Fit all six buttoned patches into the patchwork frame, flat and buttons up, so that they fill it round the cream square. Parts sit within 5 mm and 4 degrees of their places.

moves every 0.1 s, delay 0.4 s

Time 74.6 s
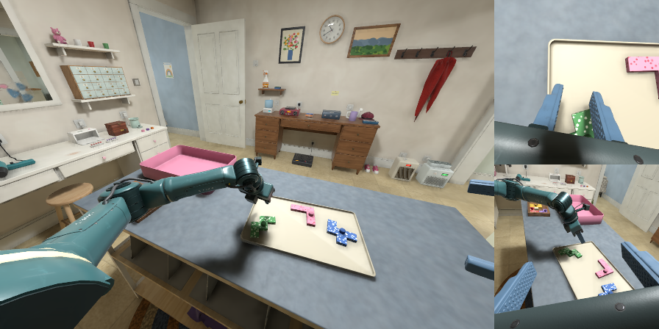C529 R573542287436528572562463569110e625570188 L518603370528584547586500449035e428568325

L554501493500509499500
L547504494500508499500
L533506496501506499500
L520507498501504500500
L509505499
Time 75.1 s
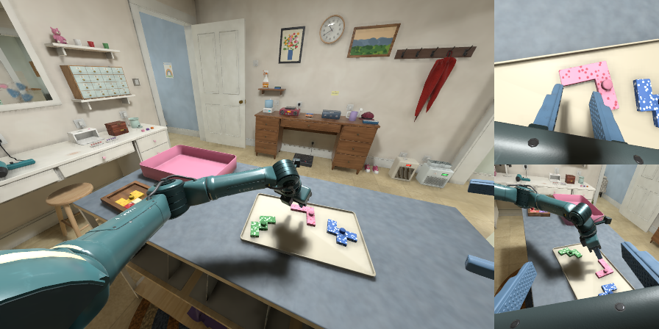C529 R573542287436528572562463569110e625570188 L549603366536583542576500435035e453568329

hold
L500501500500500499500
hold
L499500501
hold
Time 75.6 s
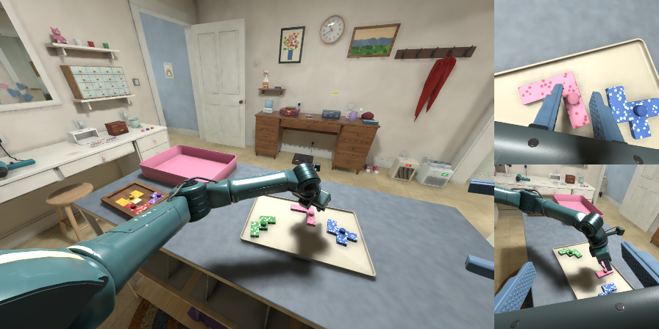C529 R573542287436528572562463569110e625570188 L562606364539583539570500429035e467568327

hold
L496504496
L494509494
L496514497
L501517501
L504516504
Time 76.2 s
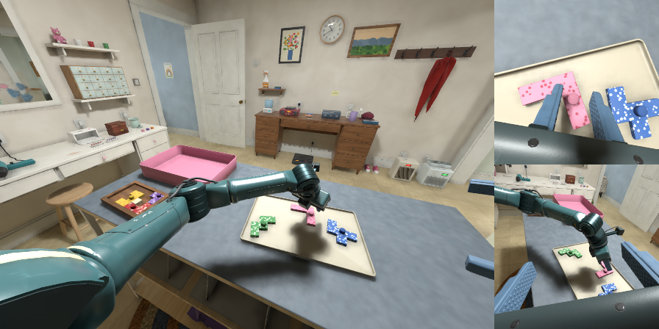C529 R573542287436528572562463569110e625570188 L562606364540583539570500429035e467568327

L505512504
L503506503
hold
hold
L500499500500500500475
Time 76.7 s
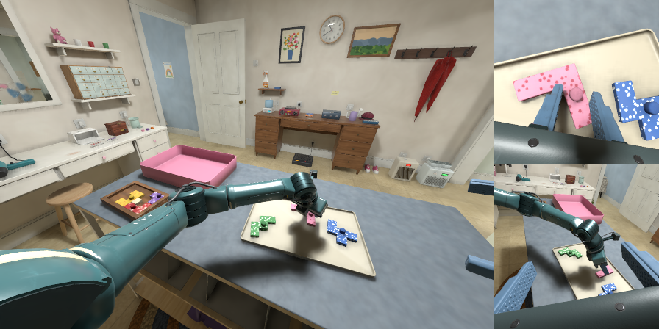C529 R573542287436528572562463569110e625570188 L561612364540583539570500429035e466572326

L500500500
hold
hold
hold
hold
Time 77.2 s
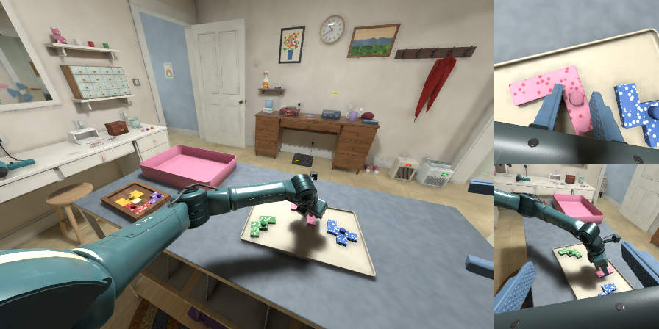C529 R573542287436528572562463569110e625570188 L562614365540583539570500429033e467572325

hold
L500500500500500500490
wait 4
L500492500
L500484500
L500475501
L496471501
L482469505500496500500
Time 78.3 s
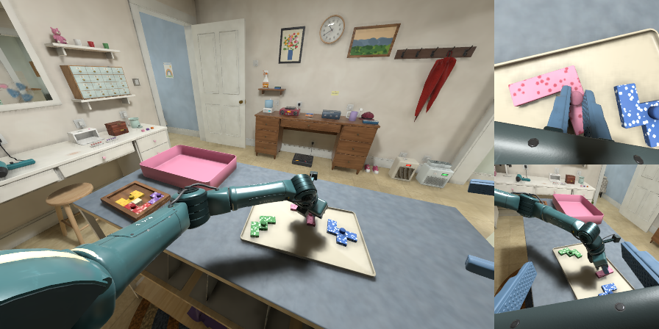C529 R573542287436528572562463569110e625570188 L562614365540583539570500429016e467572325

L466472508500493501500
L453477512500490501500
L447483513499489500500
L444486513499488500500
L443488513500488500500
